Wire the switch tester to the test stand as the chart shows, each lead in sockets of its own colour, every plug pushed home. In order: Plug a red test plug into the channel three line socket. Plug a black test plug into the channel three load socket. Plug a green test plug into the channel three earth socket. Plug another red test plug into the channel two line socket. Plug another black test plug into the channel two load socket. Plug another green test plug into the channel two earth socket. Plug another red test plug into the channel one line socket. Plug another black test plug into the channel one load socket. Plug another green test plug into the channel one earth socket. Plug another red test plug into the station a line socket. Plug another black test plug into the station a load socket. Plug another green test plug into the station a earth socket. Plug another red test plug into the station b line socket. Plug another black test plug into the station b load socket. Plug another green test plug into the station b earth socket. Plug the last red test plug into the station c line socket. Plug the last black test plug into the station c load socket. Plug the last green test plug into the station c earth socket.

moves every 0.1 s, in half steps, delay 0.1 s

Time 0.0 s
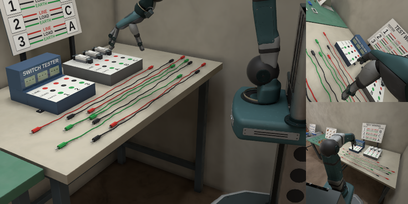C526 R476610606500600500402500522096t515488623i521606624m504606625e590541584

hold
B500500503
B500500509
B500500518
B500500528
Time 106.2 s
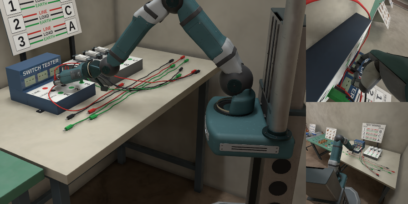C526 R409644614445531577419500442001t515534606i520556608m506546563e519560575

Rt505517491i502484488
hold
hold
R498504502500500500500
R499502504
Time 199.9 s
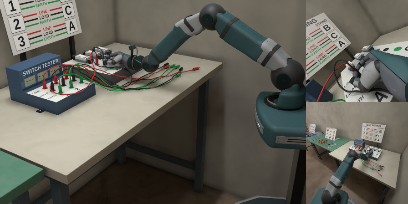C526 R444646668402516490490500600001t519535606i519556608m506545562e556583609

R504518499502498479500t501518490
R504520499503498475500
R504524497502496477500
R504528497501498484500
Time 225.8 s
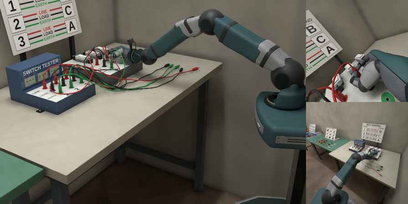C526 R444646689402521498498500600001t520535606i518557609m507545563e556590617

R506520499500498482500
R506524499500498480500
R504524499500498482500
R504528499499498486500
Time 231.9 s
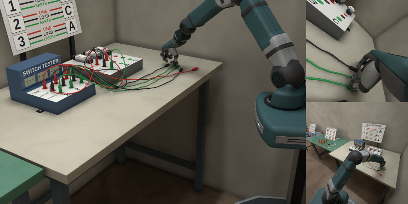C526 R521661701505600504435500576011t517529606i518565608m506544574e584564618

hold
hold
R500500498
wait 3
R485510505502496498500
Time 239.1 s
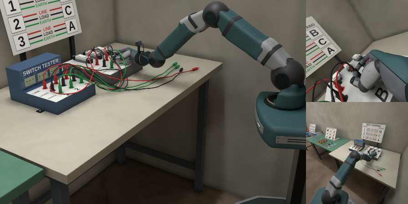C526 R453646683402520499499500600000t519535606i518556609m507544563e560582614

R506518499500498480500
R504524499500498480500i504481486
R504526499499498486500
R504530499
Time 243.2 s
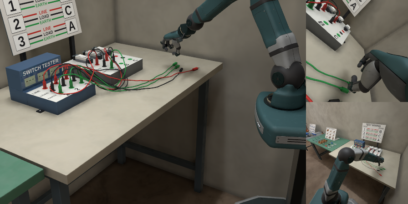C526 R523648696500597525427483566019t517523606i517570608m507544574e592554607

R541534510507480472500
R536548509506482476500
R532554508504486481500
R517536505502490489500
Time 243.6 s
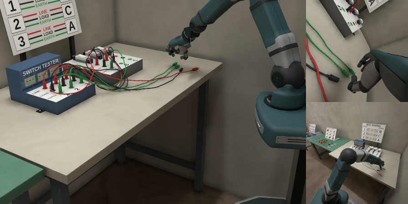C526 R532657698515594531416495554019t517523606i517570608m507544574e591556611

R506512501501496496500
R502500500
hold
R496502501t500505500i500495500
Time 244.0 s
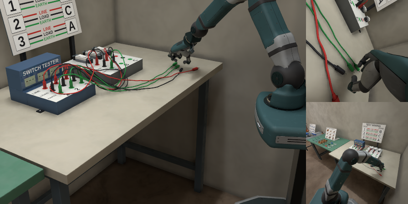C526 R534660698517593532414498552019t517523606i517570608m507544574e591557611

R480514500502494500500
R465524499504490499500i501495500
R473526499i500496500
R492520500502498500500t500502500
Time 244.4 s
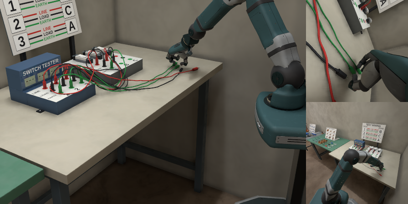C526 R529663699516593534412498548012t517527607i518565608m507544574e588559614

R500512500t500502500
R498506500t500499500i500499500
Rt500501499i501496499m500500499
R498502500500500500500t500504498i501494498m500500497
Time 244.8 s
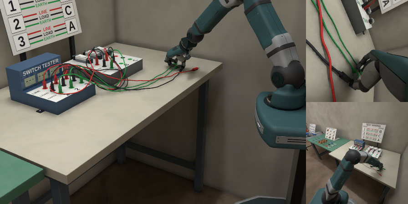C526 R529666699516592535412497547010t517529606i518563608m507544574e587560614

Rt501506497i501493497
Rt500501501i499503501m499500501
hold
Rt500498502i499506502
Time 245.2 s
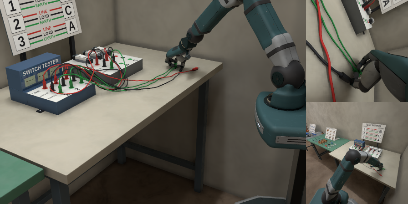C526 R529666699516592535412497547004t517532605i518560607m506544573e587560615

Ri500502500m500500501
Rt501504500i501495500
R500506500t500505500i500495500
R500512500i500495500
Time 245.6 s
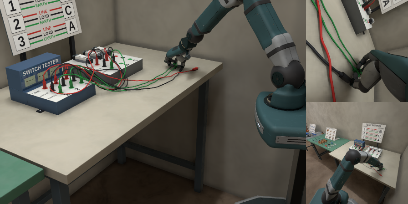C526 R529666699516592535412497547005t518533607i518561608m506544574e587560615

R500510500t500499500
Rt501501498i501497498m500500499
Rt501502498i501496498m500500497
Rt501504498i501495498
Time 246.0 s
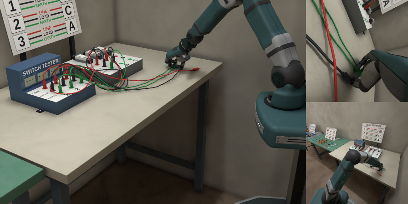C526 R528666699516592535412497547002t517534606i518559607m506544573e586561615

Rm500500497
Rm500500497
Rt501504499
Ri501495498m500500498
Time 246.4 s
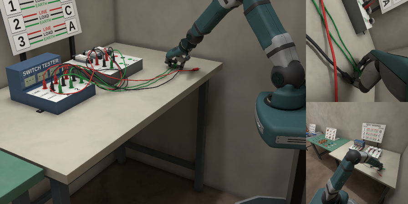C526 R528666699516592535412497547002t517534605i519558607m506544569e586561615

Rt501505498i501494498
Rt501506498m500500499
R489488484500498500500i501493497
R472462463498494502500t501507497i501492497
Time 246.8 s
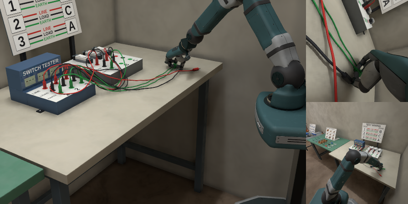C526 R527666698515592535412497547001t517535606i519558607m506544568e587560614

R458438451498496509500t502508496i502491496
R447428449497500515500t502509496m500500499
R437432451494506520500t501508497i501492496m500500497
R430434455491510524500
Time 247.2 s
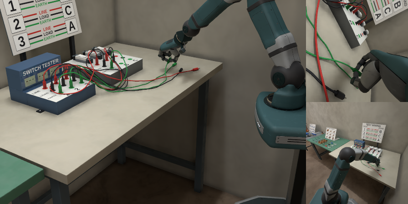C526 R516651687506594533412489547001t518535606i519557608m506544567e588554605

R429442461489512529500t501508496m500500497
R433450468488516531500t501510495i502490494m500501498
R436458474486516531500t502512494i503489493m500501498
R441464479486516531500i503488493
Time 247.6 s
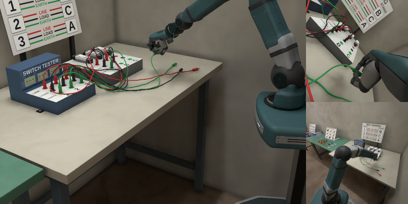C526 R501640680488596524422475558001t518535606i520557608m506545564e587552600

R446470482486516531500t501513493i501487492
R448476484486516531500t502514492m500500501
R453480489485516529500t503515491
R455482490483516530500t504515491i498487492
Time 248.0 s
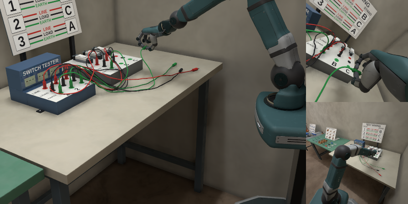C526 R489634677468593516437466570000t516535606i522556608m506545564e585553600

R458484492483516530500t504516491i499486491
R460486494483514530500
R462488495483514530500t504517490i503485490
R464492495484514532500
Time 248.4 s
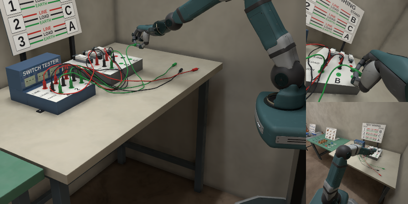C526 R479631675449586509454464581000t517535606i519557608m506545564e582555600

R465494497482514532500t503518489i503484489m500500499
R467496498481512530500
R469500500481512530500t502516490i503485490
R472500501481512530500t502514492i502487492m500500499
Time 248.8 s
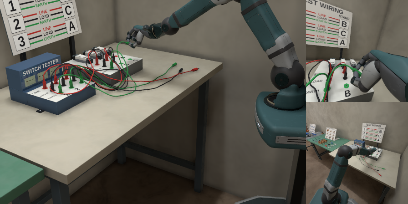C526 R471629674431572504470467590000t518535606i519557608m506545563e578558602

R472502501480510531500t502511493i501489493
R474506503480510531500t502508495i501492495
R476510505480510531500t502509495
R478512504480508531500
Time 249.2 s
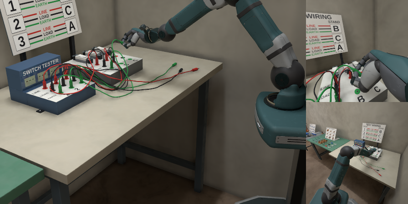C526 R465630675416555500484477596001t518535606i519557608m506545562e574562604

R481514506479508529500
R483518507479508529500
R485526507480508531500
R489534508480508531500
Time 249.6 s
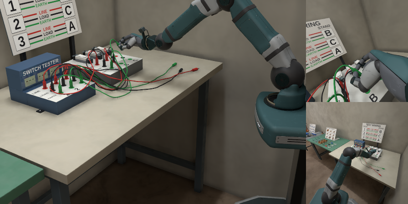C526 R460633676406534498494490599001t518535606i519557608m506545562e569567607

R494544509483506526500t501509495
R498552509488504521500
R501540504492502512500
R502518502
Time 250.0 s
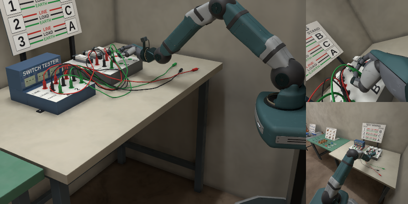C526 R459642678402519498498500600001t518535606i519557608m506545562e563575611

hold
R500500500500500500500
hold
R500504498
R500510498
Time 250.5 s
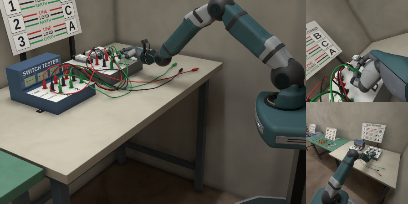C526 R459643678402519498498500600001t518535606i519557608m506545562e563575611

R500512498
R502512498
R502510500
R502508500
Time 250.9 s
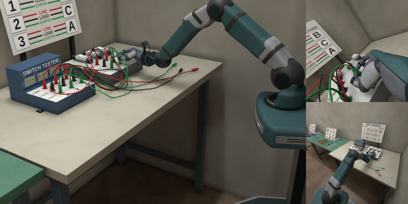C526 R459645677402519498498500600001t518535606i519557608m506545562e562577612

R506506501
R510504500
R512504500
R513508502500502500500t501511494i501490494
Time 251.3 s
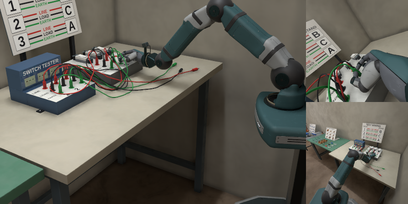C526 R461646677402519499499500600001t518535606i519557608m506545562e563576612

R511508502t501513493i501488493
Rt501515492i502487492
Rt501516490i503485490
Rt501518489i503483489
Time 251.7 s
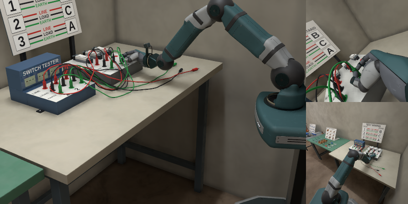C526 R462646677402519499499500600001t519535606i518557609m506545562e563576612

Rt501519488i503483488
R502508502500500488500t501520487i503482487
R502514502501498473500
R504518499501496465500
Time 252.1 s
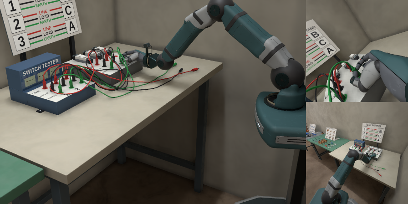C526 R462647677403525499499500600001t519535606i519557609m506545562e564575612

R504520499501494463500
R504526499499494472500
R504528499
R504530497499500494500
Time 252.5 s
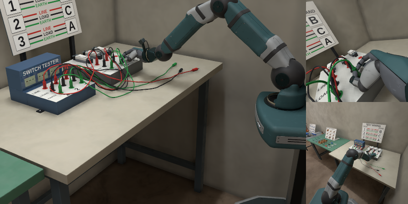C526 R462649677410543496495499600001t521535606i519557608m506545562e565572611

hold
hold
R500508500497500496500t499518489i503483488
R500500500t499508496i501492496
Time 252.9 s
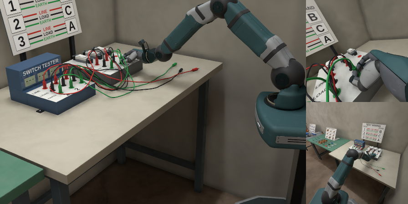C526 R462650677410544496495499600001t522535606i519557608m506545562e565573611

R500498500t500499500i500501500
Rt500497500i500502500
R502498502t501495501i500505500
R509494502t498487500i499514500m500499504
